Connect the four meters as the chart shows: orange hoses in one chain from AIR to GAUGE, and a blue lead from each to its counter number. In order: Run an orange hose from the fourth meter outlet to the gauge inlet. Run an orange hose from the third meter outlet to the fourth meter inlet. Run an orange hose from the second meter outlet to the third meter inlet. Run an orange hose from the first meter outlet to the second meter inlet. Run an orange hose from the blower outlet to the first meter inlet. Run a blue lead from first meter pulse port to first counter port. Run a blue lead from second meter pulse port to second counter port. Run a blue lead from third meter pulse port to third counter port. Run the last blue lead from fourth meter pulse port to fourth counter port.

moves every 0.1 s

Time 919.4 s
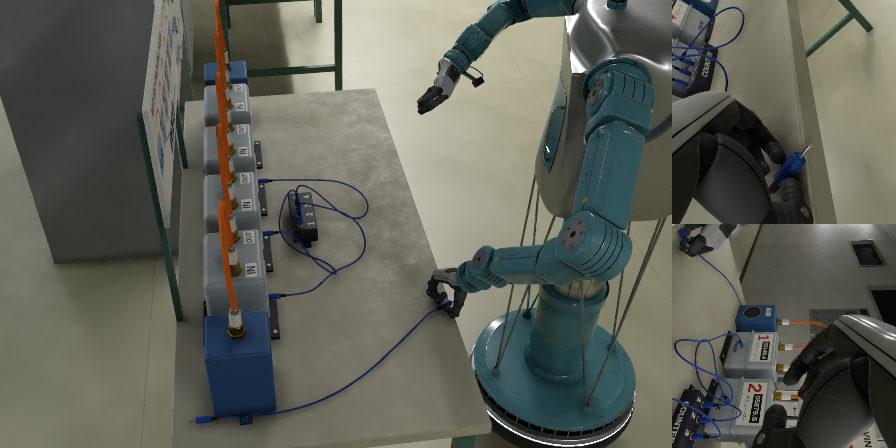C539 R542737650426566488493474404013t518527606i517567607m507544574e617707739 L551802550482598489553500415008t517470606i518437607m506456574e600706490

Li500504501
Li500504501
Lt500498500i500504501
Lt500497500i500504501
Li500504501
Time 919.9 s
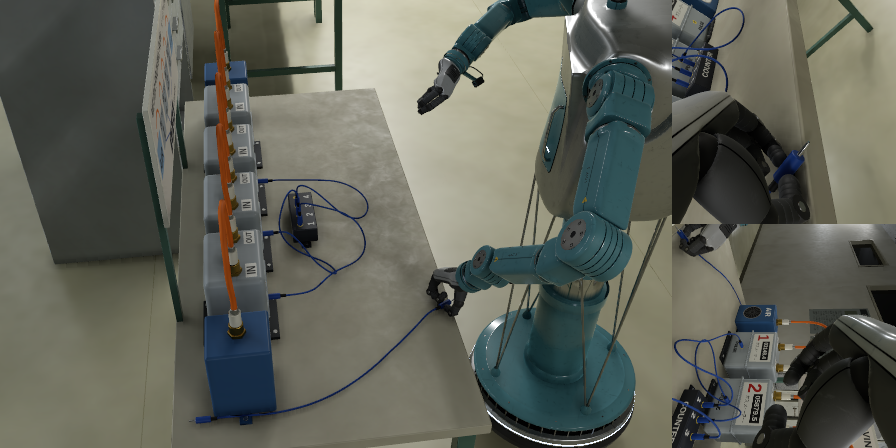C539 R542737650426566488493474404013t518527606i517567607m507544574e617707739 L551802551482598489553500415002t517466607i518441608m506456574e600706490

Lt500501499i500500501
Lt501495497i501506497m500500499
Lt502488493i503511493m500500497
Lt502483490i503515490
Lt502484491m500500497
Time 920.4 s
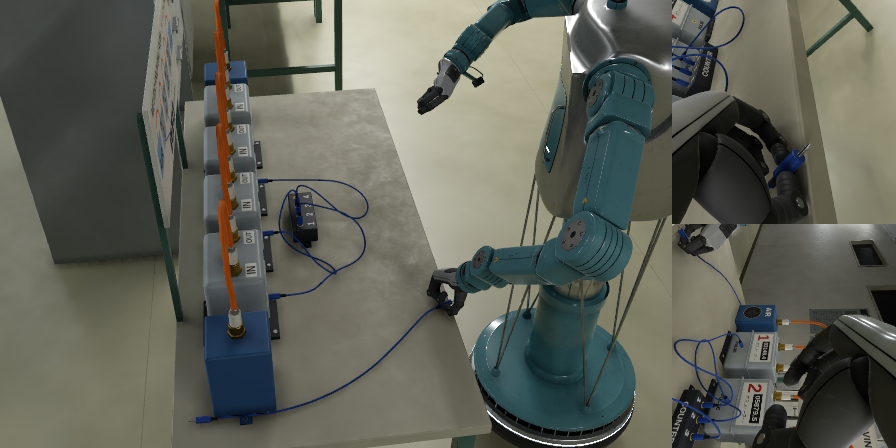C539 R542736650426566488493474404013t518527606i517567607m507544574e617707739 L551802550482598489553500415000t517464604i521443606m506456571e600705490

Li500515491m500500497
Lt503485493m501500497
Li502515492m501500497
L501500497m500500497
L502490492
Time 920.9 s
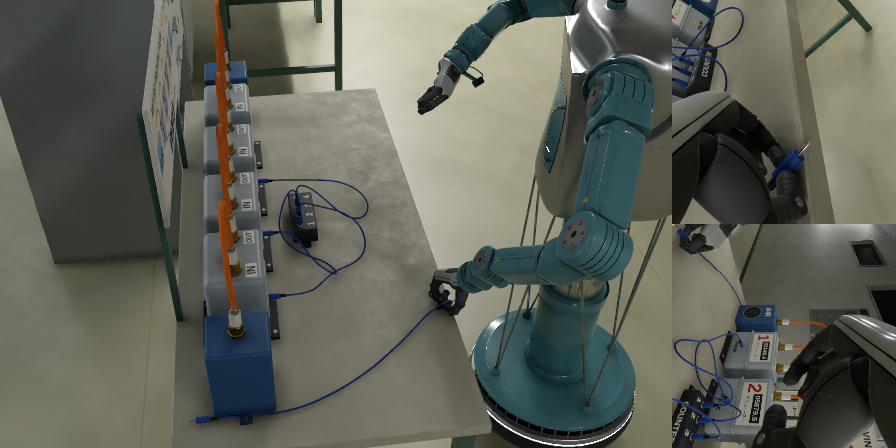C539 R542737650426566488493474404013t518527606i517567607m507544574e617707739 L552802550482598489553500415000t518464605i518443607m506456567e600705490

L503479485i503516490m500500497
L504473479498499499500t502489494i503513492m500500497
L507473474496498497500t502493497i502509495
L510476468494498495500t501495498i501507496m500499498
L513479462492497493500t501493497
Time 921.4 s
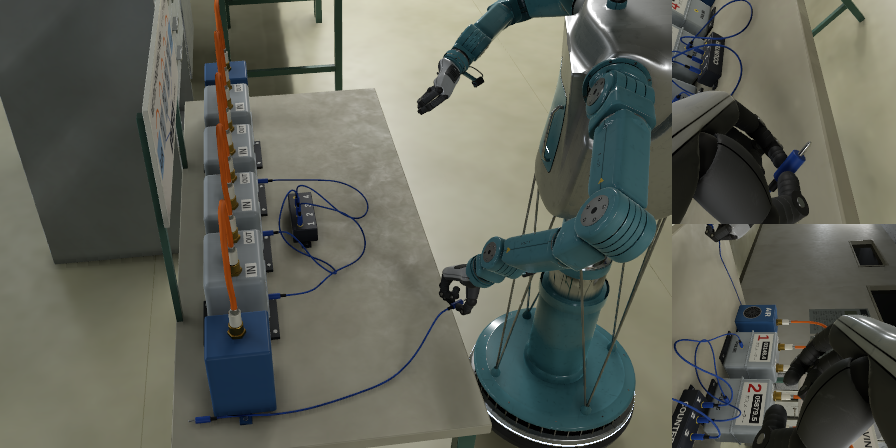C539 R542736650426566488493474404013t518527606i517567607m507544574e617707739 L556789536487597482555492417000t518465606i519443607m506456563e603689485

L514480457490496491500t501491496i502509495
L515481454489496491500t501492496
L515482454488496491500t501491496i502509494
L515483454488496490500t501492496
L513484452488496490500t501491496
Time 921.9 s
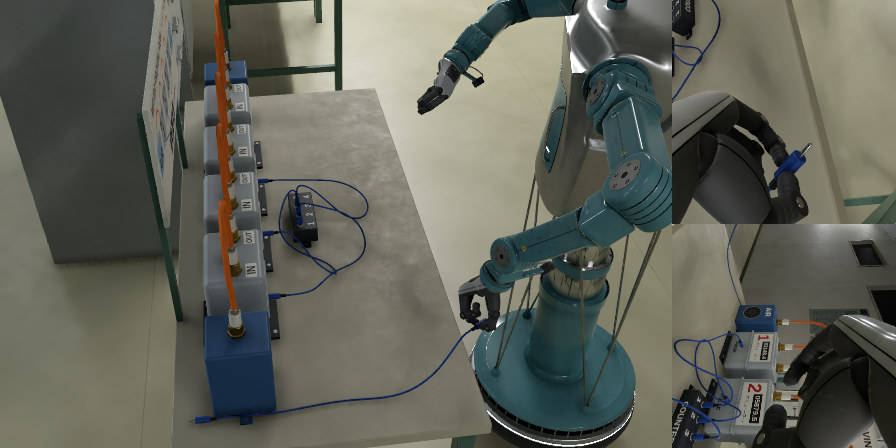C539 R542736650426566488493474404013t518527606i517567607m507544574e617707739 L565779511505592462558466426000t518465605i520443607m506455563e610672482

L511485451487496490500t501493497i500508495e508479501
L510486451487495489500t501494498i500507496e507485501
L508486451487495489500t501493497i500508495
L507487452486495490500t502494498i501507496
L508489454486495489500t502493497
